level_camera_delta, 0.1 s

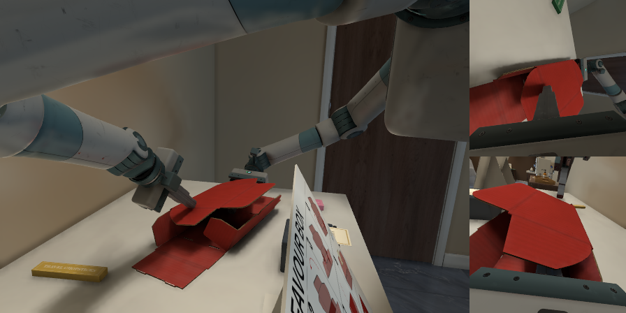R -1 374 868, -39 42 -82, -90 -1 43, 0. L -108 286 696, 36 65 67, 31 -76 57, 0. Base. Camera 393, 0 23 97, 100 -2 0

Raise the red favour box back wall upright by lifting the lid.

R505520499504500496500 L458488500509501494500 B500500500
